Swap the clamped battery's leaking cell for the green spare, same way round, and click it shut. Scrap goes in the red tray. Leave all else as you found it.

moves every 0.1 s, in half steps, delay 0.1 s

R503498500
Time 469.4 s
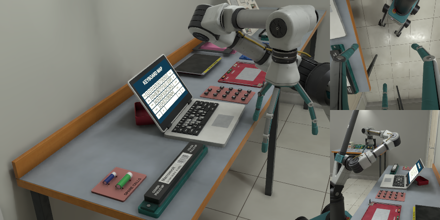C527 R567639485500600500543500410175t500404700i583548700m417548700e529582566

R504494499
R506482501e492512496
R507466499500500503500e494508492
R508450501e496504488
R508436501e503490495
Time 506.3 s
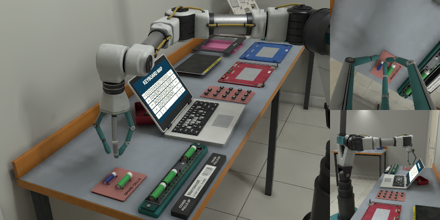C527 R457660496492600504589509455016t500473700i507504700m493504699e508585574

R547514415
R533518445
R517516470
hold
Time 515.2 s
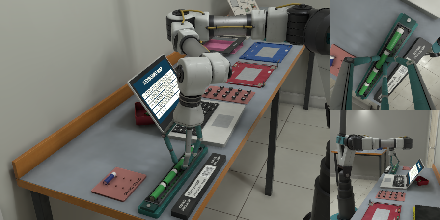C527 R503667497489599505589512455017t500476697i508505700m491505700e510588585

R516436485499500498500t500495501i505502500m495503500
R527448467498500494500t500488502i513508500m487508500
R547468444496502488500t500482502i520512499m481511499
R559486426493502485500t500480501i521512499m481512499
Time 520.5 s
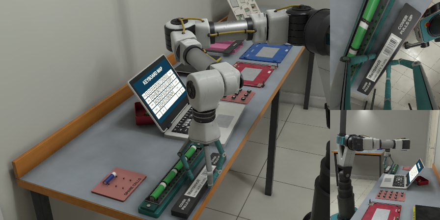C527 R517674480500600500589500454034t500464699i505516693m495516693e508593571

R503458500
R498432501
R484422508
R462428520
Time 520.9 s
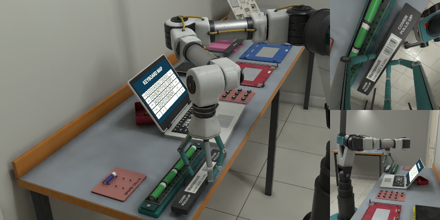C527 R517668480500600500589500454034t500464699i505516693m495516693e508589572

R437448533e503472536
R417474544e505484547
R419494543
R438512535
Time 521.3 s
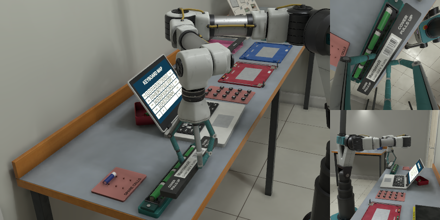C527 R507660485500600500589499454034t500464699i505516693m495516693e509586578

R464518522
hold
R494506502
R500500500
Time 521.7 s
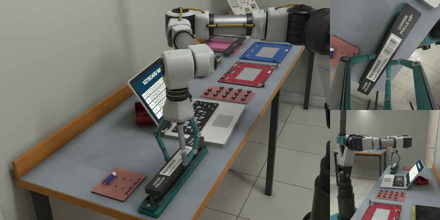C527 R501663489501600500589499454034t500464699i505516693m495516693e509587581

hold
hold
R504504499501500504500
R504512499502500506500
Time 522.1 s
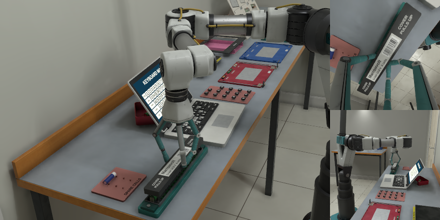C527 R500663489500600500589500454034t500464699i505516693m495516693e509587581

R504520499504500507500
R503520497
R503520497
R503518497
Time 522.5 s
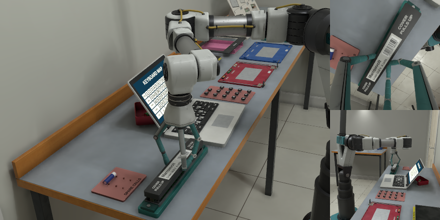C527 R500666489497600501589503454034t500464699i505516693m495516693e509588580

R503518500501500502500
R503518500
R503520500
R503524500
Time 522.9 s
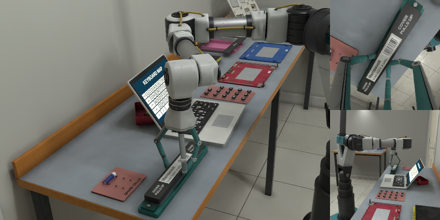C527 R500669489496600501589504454034t500463698i505516693m495516693e509590579

R503530500
R503534500t500534491i488479492m512480493
R503532500t500535490i487479492m513479492
R503526500t500536490i486479492m514479492
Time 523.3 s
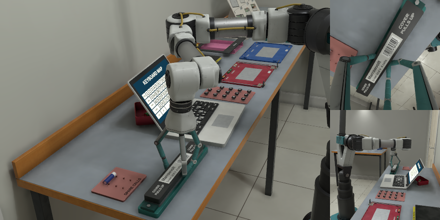C527 R500671489495600501589505454033t500464698i504516692m496516692e509591579

hold
Rt500536490
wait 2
R503512500t500519496i492490496m508490496
R504504502t500499500i500500501m500500501
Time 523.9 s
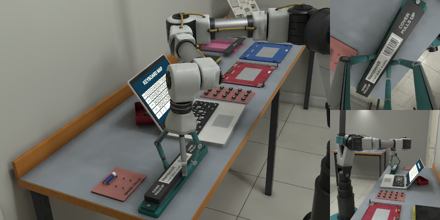C527 R500671489495600502588505454034t500464698i504516692m496516692e509591579

R504502502i501500500m499500500
Rt500499500i501500500m499501500
Rt500499500i501500499m499500499
Rt500498500i502501500m498500500
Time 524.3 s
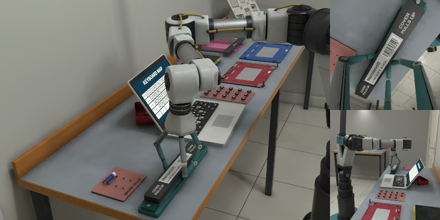C527 R500672489496600502589504454038t500461698i506518693m494518693e509591579

Rt500491501i518505504m482504504
Rt500488501i529506505m472506505
Rt500492501i524504505m476504505
R502496499t500499501i517503503m484503503
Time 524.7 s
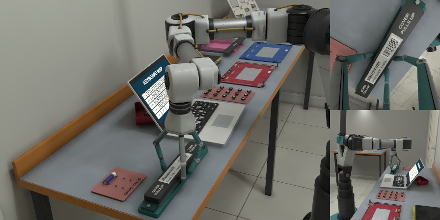C527 R500671489496600502589504454071t500449699i530522698m469522698e509591579

R502490499t500503500i512501502m490501502
R503478500t500504500i512501502m497500500
R503456500t500504500i503500501m500499500
R501442502t500503500i497499500e501470507
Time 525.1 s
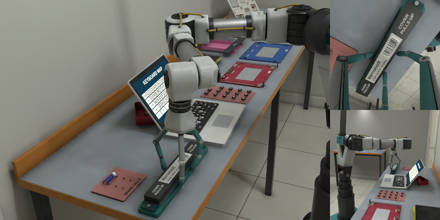C527 R500668489497600502589504454081t500453699i543523700m461523699e509590579

R493448504t500502500e501472507
R479464509499502498500e502480512
R466484518498502494500
R458496524
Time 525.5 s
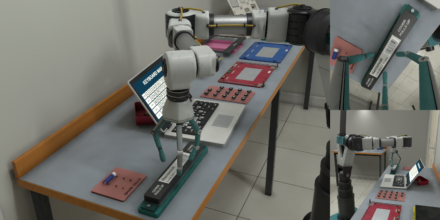C527 R498662490497600501588503453076t500455699i539522700m462522700e509586581

R465506521498500494500
R479514512
R493518504
R498522501
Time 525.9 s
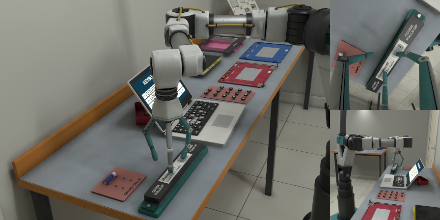C527 R493664493500600500588500453076t500455699i539522700m462522700e509587583

R503524500
R503530500i499500500
R503536500
R501542502501500502500
